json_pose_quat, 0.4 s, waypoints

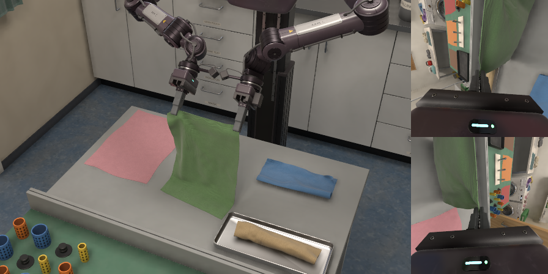R 601 -82 1116, 73 0 -69, 69 0 73, 2. L 601 124 1116, 73 0 -69, -69 1 -73, 2. Base. Camera 1770 570 2069, -71 -33 -62, -42 91 -1
{"right": {"position": [0.601, -0.082, 1.116], "rotation": [0.281, 0.651, 0.647, 0.280], "gripper": 0.002}, "left": {"position": [0.601, 0.124, 1.116], "rotation": [0.281, -0.646, 0.653, -0.279], "gripper": 0.002}, "base": [0.000, 0.000, 0.000]}

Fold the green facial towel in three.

{"right": {"position": [0.583, -0.080, 1.099], "rotation": [0.272, 0.654, 0.653, 0.268], "gripper": 0.000}, "left": {"position": [0.583, 0.126, 1.100], "rotation": [0.271, -0.650, 0.657, -0.267], "gripper": 0.000}}
